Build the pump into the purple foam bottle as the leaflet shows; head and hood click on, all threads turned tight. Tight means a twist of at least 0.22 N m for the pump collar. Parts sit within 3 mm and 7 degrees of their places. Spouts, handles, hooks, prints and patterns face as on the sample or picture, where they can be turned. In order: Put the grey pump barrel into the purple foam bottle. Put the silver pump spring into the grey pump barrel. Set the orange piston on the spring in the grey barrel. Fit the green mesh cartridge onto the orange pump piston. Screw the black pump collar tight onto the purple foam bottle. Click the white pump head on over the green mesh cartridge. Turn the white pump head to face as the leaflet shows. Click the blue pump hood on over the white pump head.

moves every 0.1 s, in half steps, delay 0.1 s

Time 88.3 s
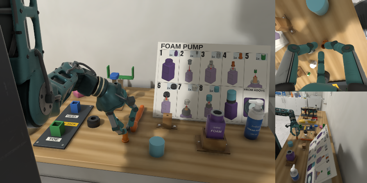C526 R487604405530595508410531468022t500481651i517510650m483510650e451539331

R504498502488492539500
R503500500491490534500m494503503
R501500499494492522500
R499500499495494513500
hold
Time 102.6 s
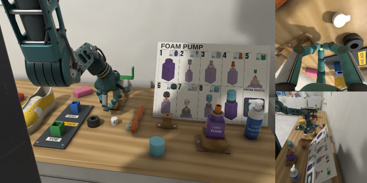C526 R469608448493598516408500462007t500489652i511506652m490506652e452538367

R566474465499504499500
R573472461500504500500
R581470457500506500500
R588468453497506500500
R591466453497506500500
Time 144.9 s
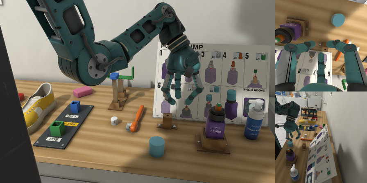C526 R528579406500600500411500545037t500473652i523513652m477513652e470536367

R436524525500444500500
R437524526501444501500
R437526529501444501500
R437526529501444501500
R437526529501444501500
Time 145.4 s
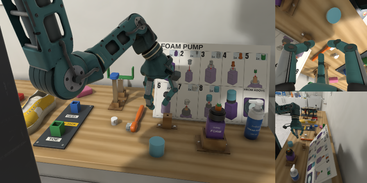C526 R510586413500600500400500494039t500472653i524514652m476514652e458540358

R437526529500444500500
R437526532500444500500
R435528533501444501500
R435528533501444501500
R435530533501444501500
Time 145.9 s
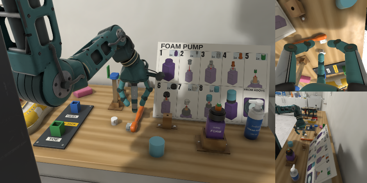C526 R493593422500600499417500445040t500472653i524514652m476514652e453540352

R434530535501444501500
R435534533501448501500
R444536531501454501500
R463534522501470501500
R481528512501486501500
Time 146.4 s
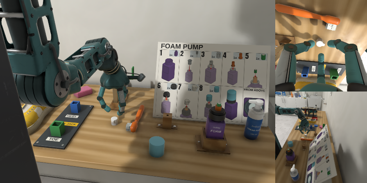C526 R477602430500600500451500413040t500472653i524514652m476514652e452540351

R493516504501494501500
hold
hold
hold
R500510500
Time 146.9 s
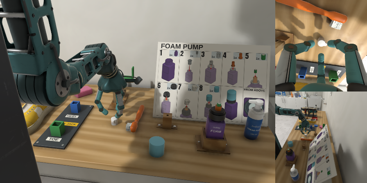C526 R475605431500600500454500411040t500472653i524514652m476514652e452540351

R500522500
R500534500
R500542500t500503500i498499500m502499500
R500536500t500509500i493496500m507496500
R500524500t500504500i497499500m503498500
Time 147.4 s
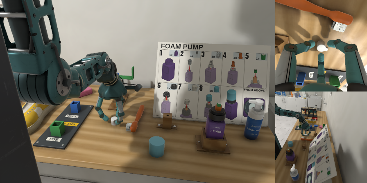C526 R475612431499600500454500411038t500473653i523514652m476514652e452540352

R500512500t500505498i494497498m506496498
Rt500502500i499499500m502499500
Rt500504500i497498500m504498500
Ri498499501
Rt500503500i497498500m504498500
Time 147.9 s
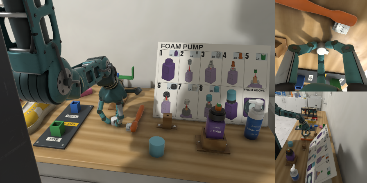C526 R475615431500600500454500411024t500481652i518510652m482510652e452540353

Rt500501499i498499499m502499499
R500498500t500506497i492495496m508495496
R500488500t500512494i485491491m515491491
R503474500500502500500t500516492i480488488m520488488
R514458495499508499500
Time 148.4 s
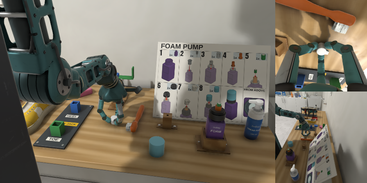C526 R475613431500600500454500411019t500483651i516509651m485509651e452540353

R529448487499518499500
R546444482500528500500
R560444476500536500500
R577446468500544500500
R589448466500548500500
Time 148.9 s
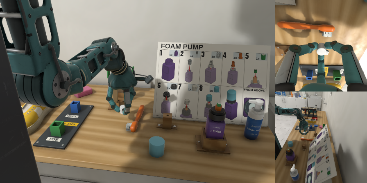C526 R487599426500600500435500424019t500483651i516509651m485509651e452540351

R596452465499550499500
R599456465499550499500
R602460462499550499500
R603464463499550499500
R602464465497550500500
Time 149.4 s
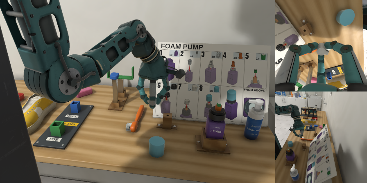C526 R513587417500600501408500461019t500483651i516509651m485509651e457540356

R602464465497550500500
R602462465499550499500
R602462465499548499500
R600460463499546499500
R597462463499544499500
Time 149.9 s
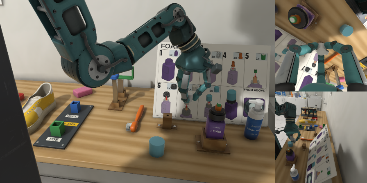C526 R540577407500600500400500506019t500483651i516509651m485509651e472536366

R586472469500538500500
R572484474500530500500
R544502483499518499500
R520514492499510499500
R504512499
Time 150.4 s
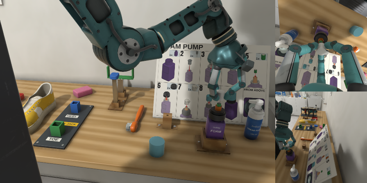C526 R558573400499600500406499533019t500483651i516509651m485509651e487529371

hold
hold
R499508499t500518490i478487486m522487485
R499514499t500519490i478486486m523486485
R500516500i477486485
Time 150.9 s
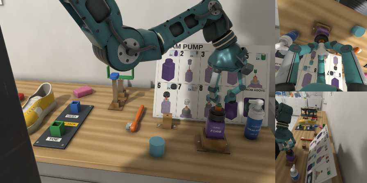C526 R558575400500600500406500534018t500483651i516509651m485509651e487529371

R500512500501502499500i477486485
R500510500500514497500i477486485
R499508499499528499500i477486485
R500506500500546500500
R500504500500562500500
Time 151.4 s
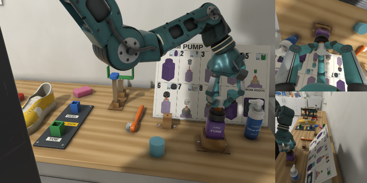C526 R558578399500600500412501547018t500483651i516509651m485509651e487529371

R500504500500570500500
R499504501499568501500
R499506501499556501500
R500510500500538500500
R500508500500520500500
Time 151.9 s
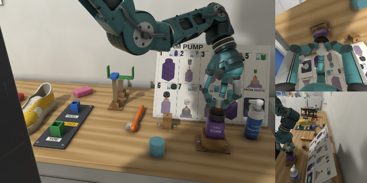C526 R558579400500600499451501587018t500483651i516509651m485509651e495522378

hold
hold
R500512500501518501500t500521488i474484482m526484481
R500518500501540501500t500523486i472483479m529483478
R497522500500550503500t500524486i471482479m529482478
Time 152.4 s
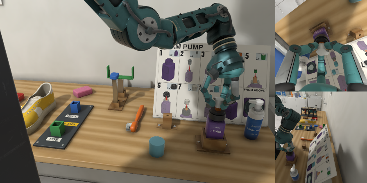C526 R558579400501600500465500594018t500484651i516509651m485508651e497520379

R497526500500554503500i471482479m529483479
R499528501499556501500i472483479
R499530501500552503500i471483479m529483478
R499528501501532501500
R499522501501512501500
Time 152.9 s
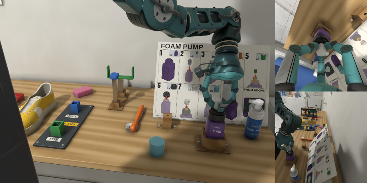C526 R558581400501600499512500599017t500484651i515509650m486508650e506511383

hold
hold
R497512500t500522488i473485482m527485482
R497506500t500517491i478488487m522487487
R499506501500502503500t500514493i482490490m518489490
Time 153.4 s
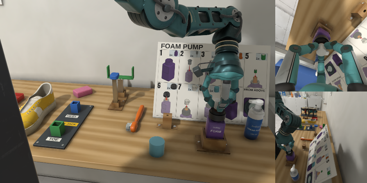C526 R558581400501600500514500599018t500484651i515509650m485509650e506510383

R499506501501504501500t500510495i487493493m513492493
R497506500501504501500t500504499i495497498m505497498
Rt500500499i499500500m500500499
R500508500500502500500t500499500i501500500m499500500
Rt500499500i501501500m499501500
